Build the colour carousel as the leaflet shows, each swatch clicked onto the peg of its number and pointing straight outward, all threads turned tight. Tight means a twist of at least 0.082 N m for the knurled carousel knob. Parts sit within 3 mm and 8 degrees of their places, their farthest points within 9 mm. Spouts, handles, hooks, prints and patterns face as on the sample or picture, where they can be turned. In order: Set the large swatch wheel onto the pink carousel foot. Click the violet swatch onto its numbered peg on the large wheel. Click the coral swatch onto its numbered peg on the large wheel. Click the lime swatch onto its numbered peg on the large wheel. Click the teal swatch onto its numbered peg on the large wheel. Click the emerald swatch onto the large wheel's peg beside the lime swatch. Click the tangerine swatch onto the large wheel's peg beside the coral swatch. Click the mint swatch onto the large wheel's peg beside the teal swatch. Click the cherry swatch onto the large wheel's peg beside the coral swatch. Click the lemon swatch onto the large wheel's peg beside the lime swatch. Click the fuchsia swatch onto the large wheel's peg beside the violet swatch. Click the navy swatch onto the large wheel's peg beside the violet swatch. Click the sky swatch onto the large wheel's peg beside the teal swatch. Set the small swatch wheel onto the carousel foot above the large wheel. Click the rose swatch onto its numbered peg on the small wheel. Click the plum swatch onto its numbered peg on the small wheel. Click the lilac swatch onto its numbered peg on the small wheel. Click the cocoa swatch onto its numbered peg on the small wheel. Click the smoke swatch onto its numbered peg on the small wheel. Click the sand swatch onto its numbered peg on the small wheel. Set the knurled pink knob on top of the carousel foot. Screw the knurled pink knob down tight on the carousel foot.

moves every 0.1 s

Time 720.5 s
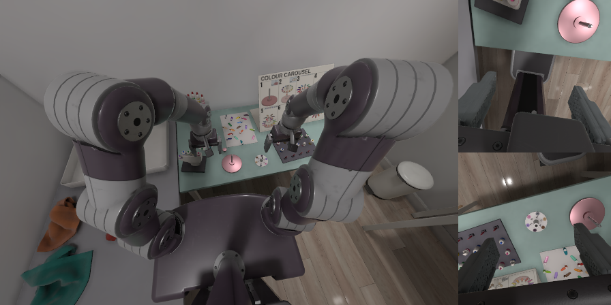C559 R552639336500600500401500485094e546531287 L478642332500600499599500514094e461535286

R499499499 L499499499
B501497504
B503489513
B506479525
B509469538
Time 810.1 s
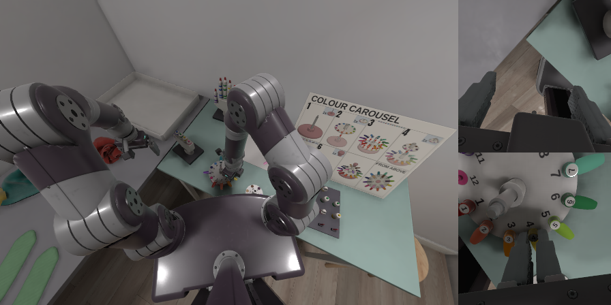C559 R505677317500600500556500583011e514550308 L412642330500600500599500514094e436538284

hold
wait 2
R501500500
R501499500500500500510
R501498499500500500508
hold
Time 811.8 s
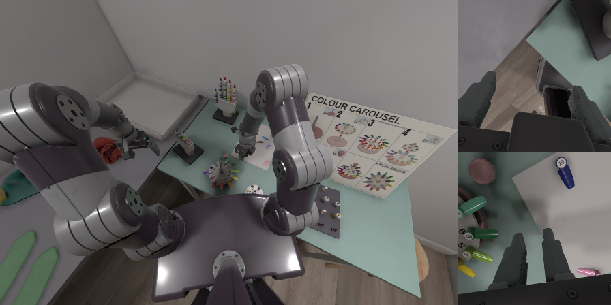C560 R519675344499600499566501575023e529552319 L412642330500600500599500514094e436538284

R537502547501507499500
R539502546501507499500
R541502545501508499500
R542502545501508499500
R543503542501507499500
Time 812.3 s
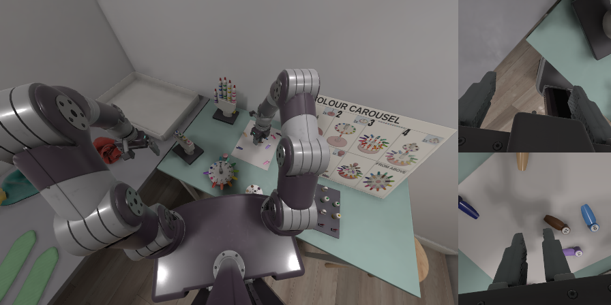C560 R539677369499600499576501565023e542560331 L412642330500600500599500514094e436538284

R545503540501507499500
R545503537501507499500
R543504534501507500500
R531505523501505500500
R519506513
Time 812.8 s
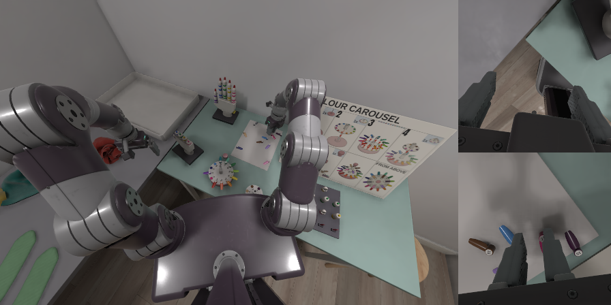C560 R561680388499600499583501555023e555572338 L412642329500600500599500514094e436538283

R508504505501501499500
hold
hold
hold
hold
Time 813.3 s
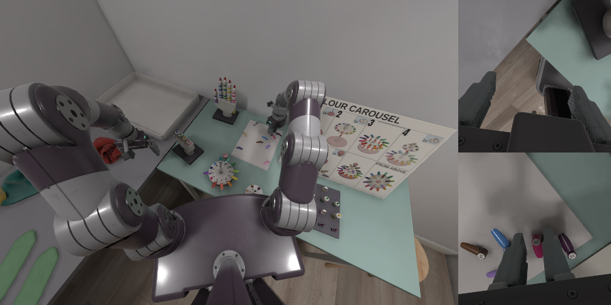C560 R563681389500600500584500555023e556574339 L412642330500600500599500514094e436538284

R500503499
R500507499
R500509499
R500508499
R500505499
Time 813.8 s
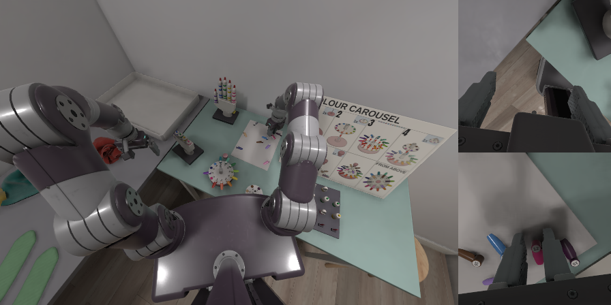C560 R563685389500600500584500555023e556577340 L412642330500600500599500514094e436538284

hold
hold
R500499499500500500477
hold
hold
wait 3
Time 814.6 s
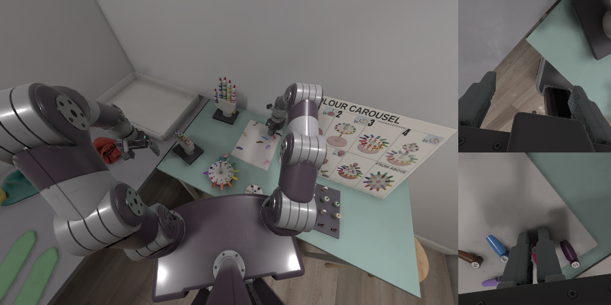C560 R563685389500600500584500555011e556577340 L412642330500600500599500514094e436538284

hold
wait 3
R499486498500499500500
R496474497500495500500
R485477494500483500500
R474488491500471500500
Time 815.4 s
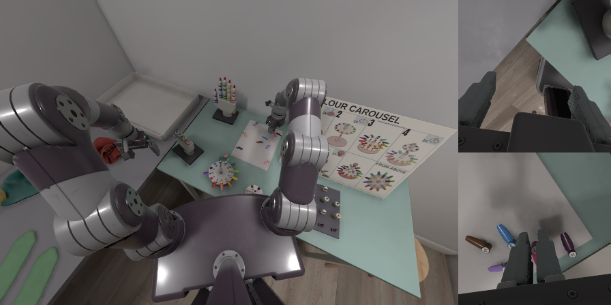C560 R560678388500600500577500564011e554571338 L412642329500600500599500514094e436538284

R466495488500461500500
R462497486500454500500
R461498485500452500500
R460498484500452500500
R460498484500452501500
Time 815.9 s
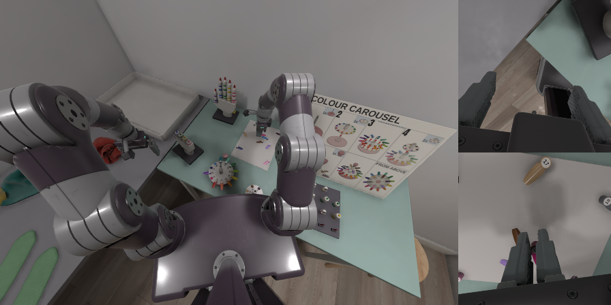C560 R540676381501600501504499600011e542565335 L412642330500600500599500514094e436538284

R461498484499452501500
R461498483499452500500
R461498482500452500500
R462498481500452501500
R463498480499452501500
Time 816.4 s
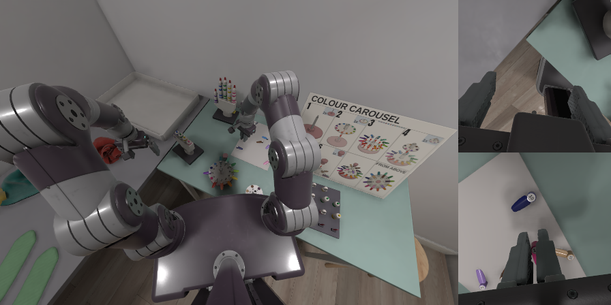C560 R519675372501600500423500564011e530562330 L412642330500600500599500514094e436538284

R464498479499452501500
R464498478500452501500
R464497477500452501500
R465497475500451500500
R467497474500452500500
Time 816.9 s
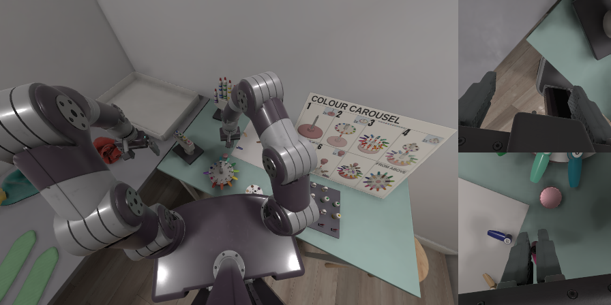C560 R502674361500600500401500488011e518559323 L412642330500600500599500514094e436538284

R468498472500451500500
R470498470499452501500
R473497468499452501500
R477497465500452501500
R480497463500452500500
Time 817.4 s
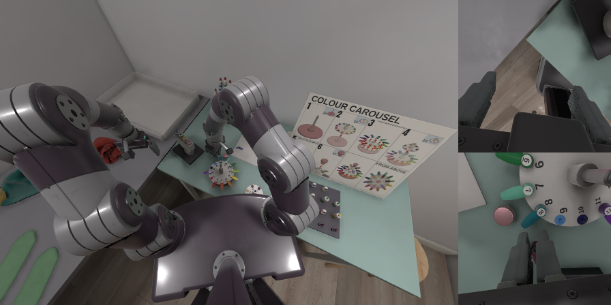C560 R484673343500600501457500410011e509556314 L412642330500600500599500514094e436538284

R486497460499452500500
R492497459499452500500
R498498459500453500500e493489481 Le500501500
R503499461500456501500
R505502471499467500500
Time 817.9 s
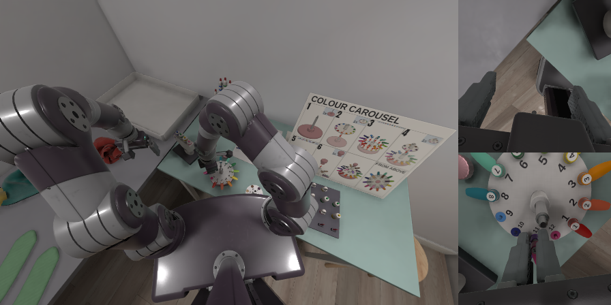C559 R480673322500600501543501410011e504552303 L412643330500600500599500514094e436539284

R505504483499481500500
R503503493499492500500
hold
hold
hold
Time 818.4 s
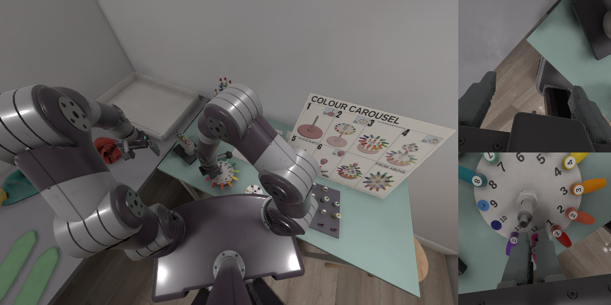C559 R481674318500600500558500419011e504552301 L412643330500600500599500514094e436539284

hold
hold
hold
R502500499
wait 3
R502502499
R503505499
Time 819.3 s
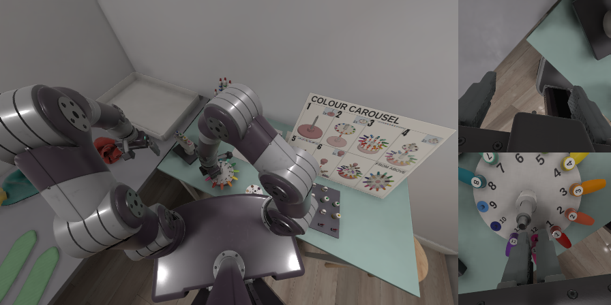C559 R482674318500600500558500418011e504552302 L412643330500600500599500514094e436539284

R502507499
R501507499
R501506499
R501505499
R501504499
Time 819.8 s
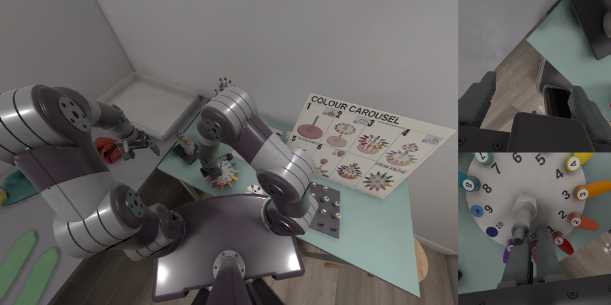C559 R482678318500600500558500418011e502555303 L412643330500600500599500514094e436539284

R501503499
hold
hold
R501500499
R501499499500501500510
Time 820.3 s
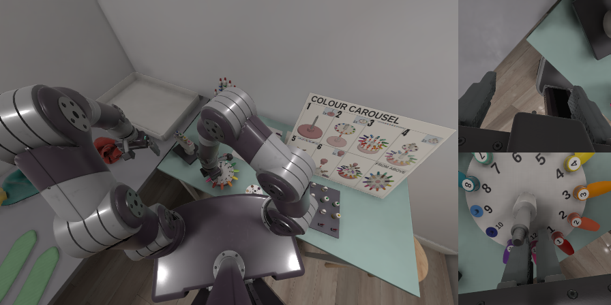C559 R482678318500600500558500418011e502555303 L412643330500600500599500514094e436539284

R501498499500501500508
hold
hold
R501498499
R500488501
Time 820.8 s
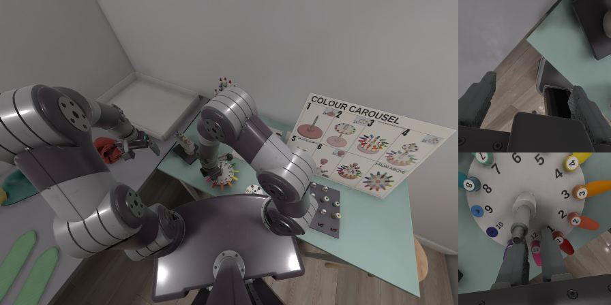C559 R482677318500600500557499418019e502554303 L412643330500600500599500514094e436539284

R498479505500502501500
R493484518500509500500
R489494533500516500504
R497500546500522500500
R509502552500525500500
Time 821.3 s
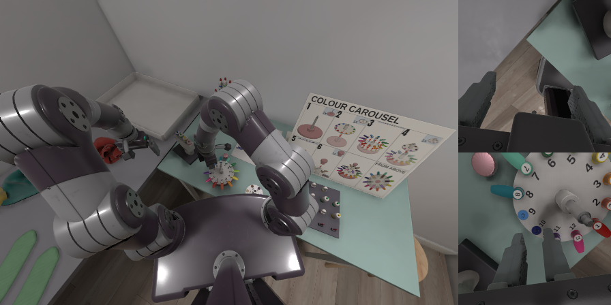C559 R479672334500600499533499406023e505554308 L412643330500600500599500514094e437539284

R524503551501525500500
R535503547501525500500
R543503542501526500500
R546503538501526500500
R547505535501526499500
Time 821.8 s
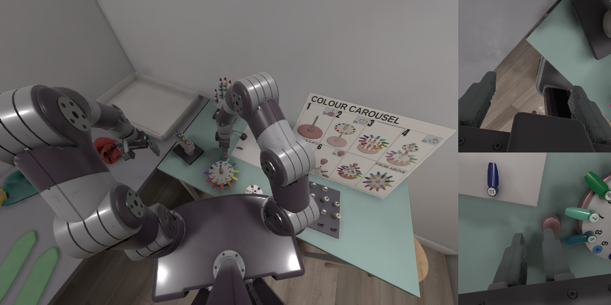C559 R498675358499600499486499401023e516559322 L412643330500600500599500514094e436539284

R545508530501523499500
R533513521501516499500
R520516511501510500500
R509510504
R503503500501501499500
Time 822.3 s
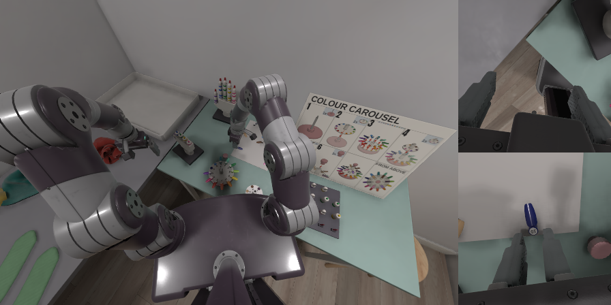C560 R510681366499600500465499406023e524564330 L412643329500600500599500514094e436539283

hold
hold
hold
R501503500
R501507499
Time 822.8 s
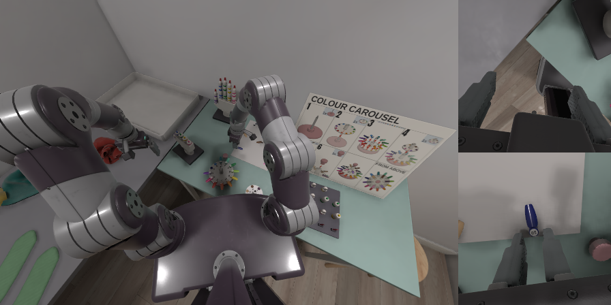C560 R510682366500600500465500406023e524565330 L412643330500600500599500514094e436539284

R501509499500499500500
R500508499
R500505499
hold
hold
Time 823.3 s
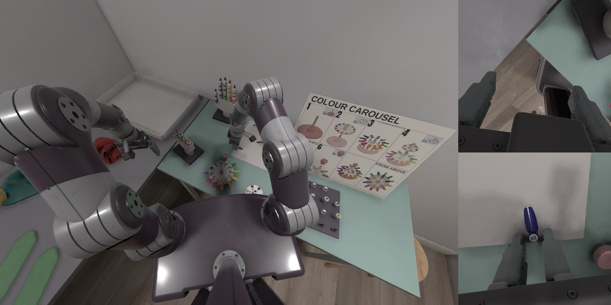C560 R510685366500600500466500406023e523567331 L412643330500600500599500514094e436539284

R501499499500500501477
hold
hold
hold
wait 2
R501486498500501500500
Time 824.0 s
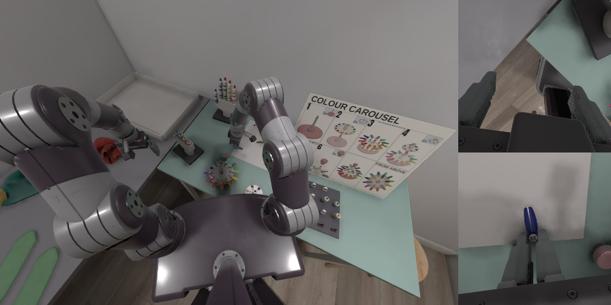C560 R511685366500600500466500406011e524567331 L412643330500600500599500514094e436539284

R501475496500504500500
R502477490500515500500
R502485484500528500500
R499491480500538500500
R495495477499544500500
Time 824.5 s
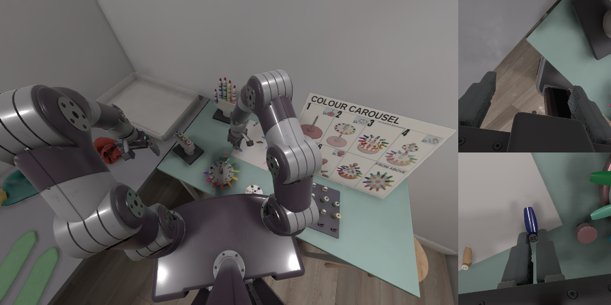C559 R511676360500600501433500426011e524558325 L412643330500600500599500514094e436539284

R491496476499547500500
R488496477499548500500
R485497478499548500500
R484497479500547501500
R483497480500548501500
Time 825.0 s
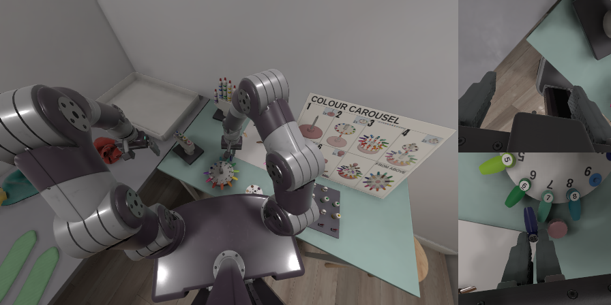C559 R503674347500600501401500514011e520555318 L412643330500600500599500514094e436539284

R482497482499548501500
R482498482499548500500
R481498482500547500500
R480497483500547501500
R481497483500548501500
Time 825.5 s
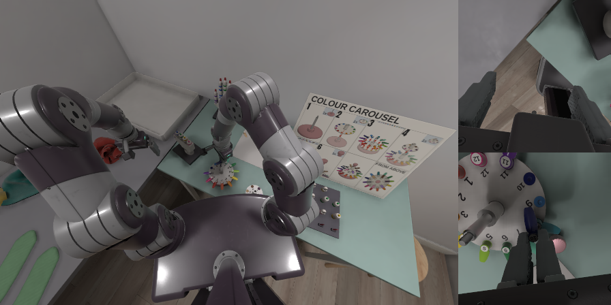C559 R492673338500600500448500586011e513553313 L412643330500600500599500514094e436539284

R481498484500548500500
R480498484500548500500
R480498485500546501500
R481500487500542501500
R487503490500531501500
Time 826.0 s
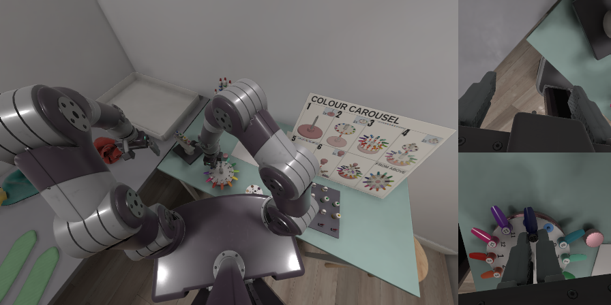C559 R483673331500600500523500597011e507553307 L412643330500600500599500514094e436539284

R493504494500518501500
R497503497500509501500
hold
hold
hold
R502502499500502500500
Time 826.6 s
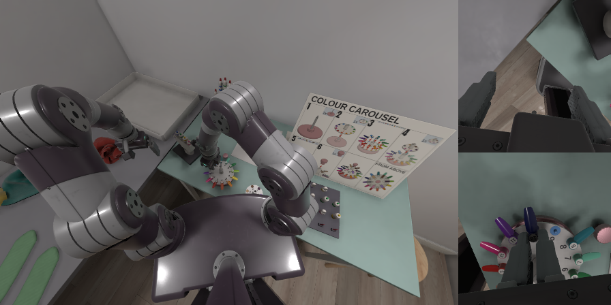C559 R480674330500600500540500592011e505554307 L412643330500600500599500514094e436539284

R502505498500504500500
R501506499
R501506499
R501506499500500500500
R501506499
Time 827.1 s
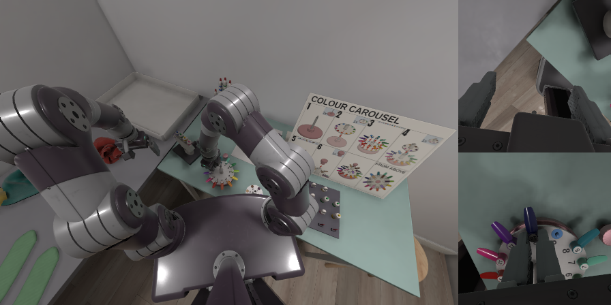C559 R481678329500600500543500590011e504557308 L412643330500600500599500514094e436539284

R501504499
R501503499
hold
hold
R501500499
R501499499500500500510
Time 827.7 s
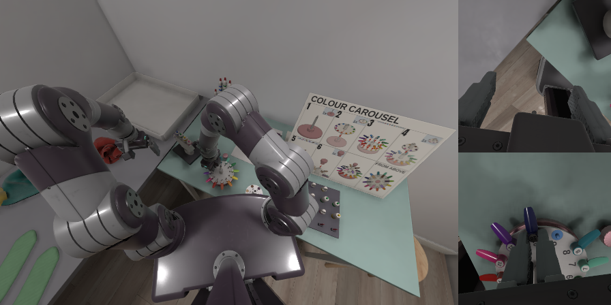C559 R481678330500600500543500590011e503557309 L412643330500600500599500514094e436539284

R501498499500500500508
hold
hold
R502497499
R503488501
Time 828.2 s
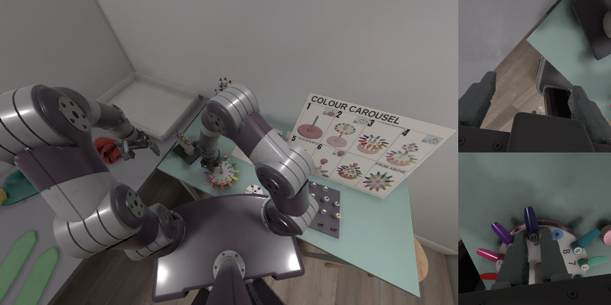C559 R481678329500600500543500590019e504557308 L412643330500600500599500514094e436539284

R505479506500501500500
R514484520500502500500
R524494535500504500504
R533501544500505500500
R539504547500505500500
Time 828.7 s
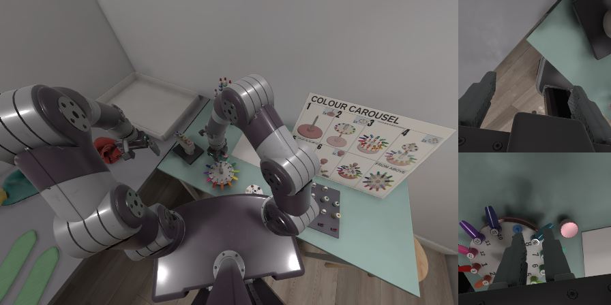C559 R488672341500600500547500588023e512555314 L412643330500600500599500514094e436539284

R543505546500506500500
R546504543501506500500
R551504539501506499500
R553505535501505499500
R556505532501505499500
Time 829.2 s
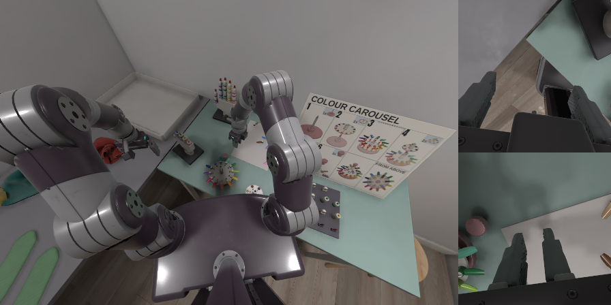C560 R514675366499600499556501583023e527560327 L412643330500600500599500514094e436539284

R558505528501506499500
R559505523501506499500
R561505518501505499500
R561505513501505499500
R558505510501505499500
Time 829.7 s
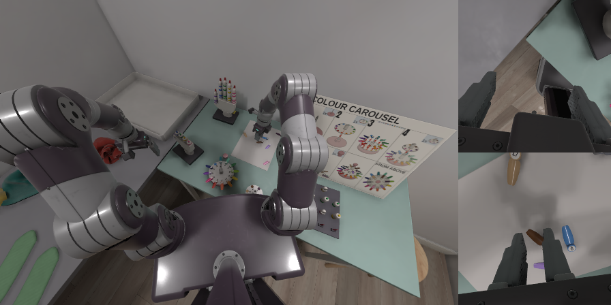C560 R545678378499600499565501576023e546565334 L412643330500600500599500514094e436539283

R542507506501504499500
R526507502
R512504500500501499500
hold
R500500499
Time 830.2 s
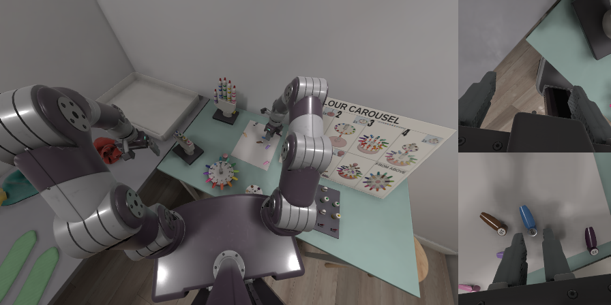C560 R558681380500600500568501574023e553569335 L412643330500600500599500514094e436539283

hold
hold
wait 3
R499499499
hold
hold
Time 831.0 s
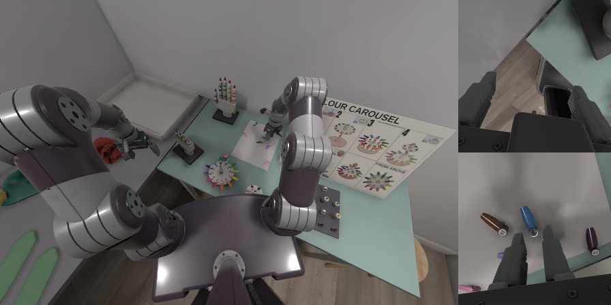C560 R557681380500600500568500574023e553569335 L412643330500600500599500514094e436539284

hold
R500503499
R500507498
R500509498
R500507499
R500504499
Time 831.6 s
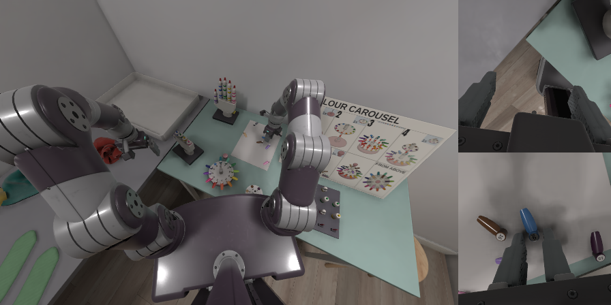C560 R557684379500600500568500574023e553571337 L412643330500600500599500514094e436539283

R500501499
hold
R500499499501500500477
hold
R500499499500500500500
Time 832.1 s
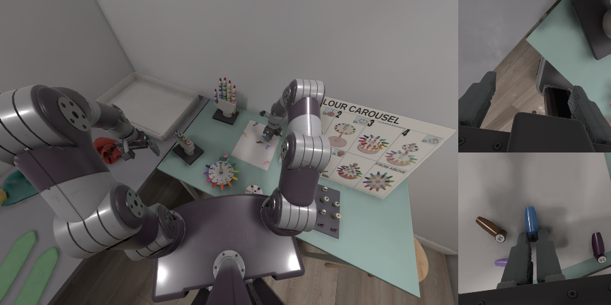C560 R557685379500600500568500574011e553571337 L412643330500600500599500514094e436539284

hold
hold
hold
R499491498500497500500
R496483497500491500500
R490486493500477500500
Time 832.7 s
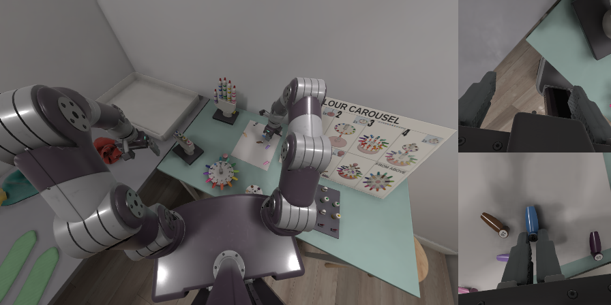C560 R557682379500600500563500578011e552569335 L412643329500600500599500514094e436539283

R483493489500463500500
R479496487500454500500
R478497486500451500500
R478497486500450500500
R478497486500450501500
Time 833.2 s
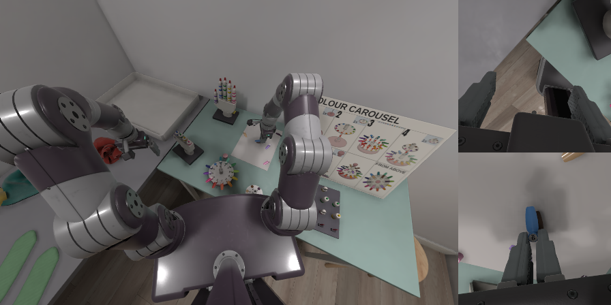C560 R546679373500600501485499599011e546564332 L412643330500600500599500514094e436539284

R478497485499449500500
R477497485499449500500
R477496486500449500500
R478497486500449501500
R478497486500449501500
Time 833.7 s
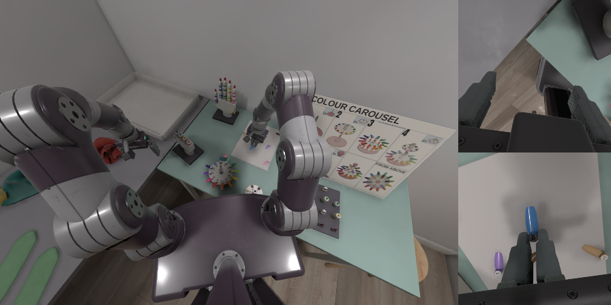C560 R534678365500600500410500545011e539560328 L412643330500600500599500514094e436539284

R478497486500449500500
R478496486500449500500
R478496486500449500500
R478497485500449500500
R478497486500449500500
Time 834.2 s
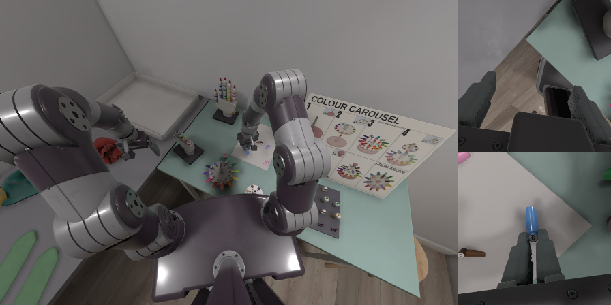C560 R522676358500600501412500452011e531557324 L412643330500600500599500514094e436539284

R478497486499449500500
R478497485499449500500
R478497486500449501500
R478496486500449501500
R478496486500450500500
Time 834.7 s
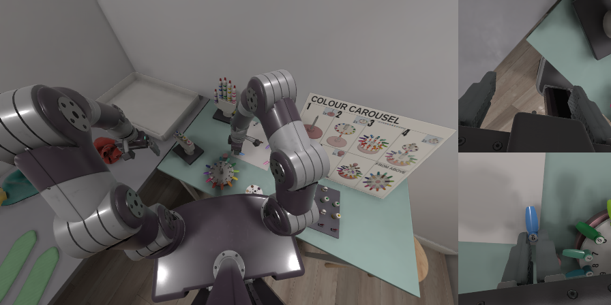C560 R510675350500600500489500401011e524555320 L412643330500600500599500514094e436539284

R478497486500449500500
R478497486500449501500
R478496486500449501500
R478496486500449501500
R478497485500449500500
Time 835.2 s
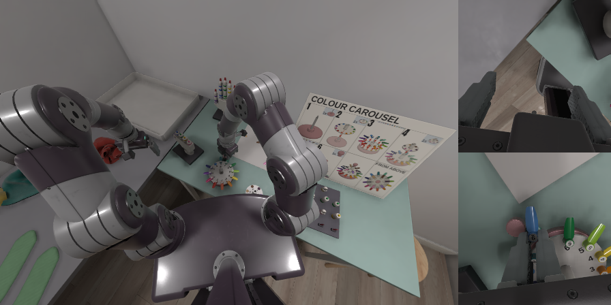C559 R499673344500600500568500427011e516554314 L412643330500600500599500514094e436539284

R479497485500449500500
R479497486500449501500
R479497487500450501500
R480498487500453500500
R486502490500466500500
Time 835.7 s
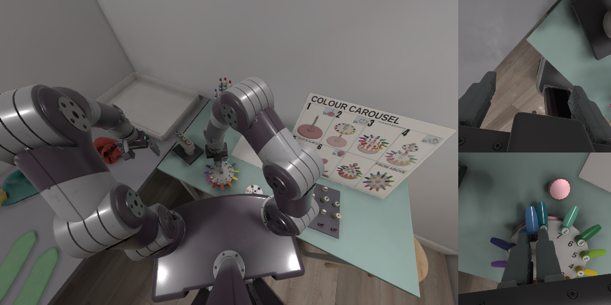C559 R486672336501600500598499521011e510554309 L412643330500600500599500514094e436539284

R491504494500479501500
R497503497499490501500
hold
hold
R501499499
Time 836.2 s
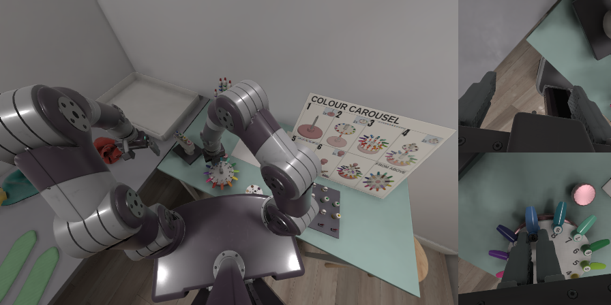C559 R484674334500600500591500540011e508555309 L412643330500600500599500514094e436539284

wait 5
R502499499
hold
hold
hold
hold
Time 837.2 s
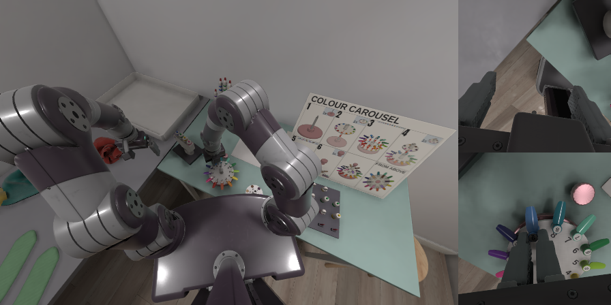C559 R484674334500600500592500540011e508555309 L412643330500600500599500514094e436539284

Re496497504 Le500501500
hold
hold
hold
hold
R502500499501493500500
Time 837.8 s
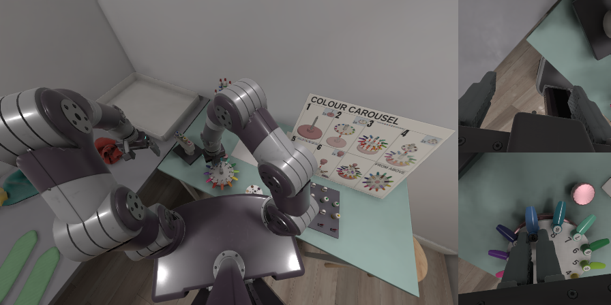C559 R484674334500600500592500540011e507555310 L412644330500600500599500514094e436540284

R503501499501485500500
R503504499500482500500
R503506499501484499500
R502507499501490499500
R501506499
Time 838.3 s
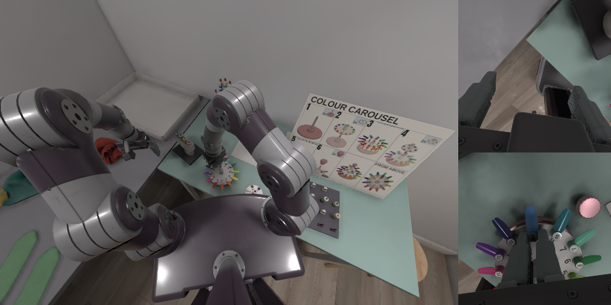C559 R485677334501600501578499563011e506557311 L412644330500600500599500514094e436540284

R501506499
R502506499
R502504499
R502503499
hold
